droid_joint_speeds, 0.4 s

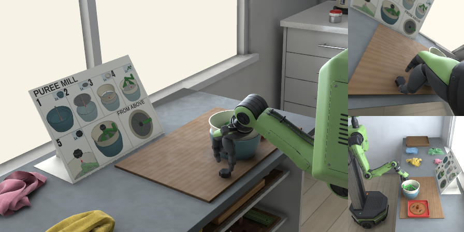R joints 12 15 108 -86 24, 528 -267 55, 0 0 -100, 92 -39 0, 30, tips 15 16 125, 15 78 126, 6 44 74, -10 40 66. Torso joints 689. Base. Camera -189 808 764, 59 -70 -40, -78 -62 -5

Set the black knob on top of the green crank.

[-0.07, -0.02, -0.13, 0.21, -0.02, 0.83, 0.000, 0.016, 0.000, 0.000, -0.019, 0.000, 0.000, 0.000, 0.000, 0.000, 0.000, 0.000, 0.000, 0.000, 0.000, 0.000]
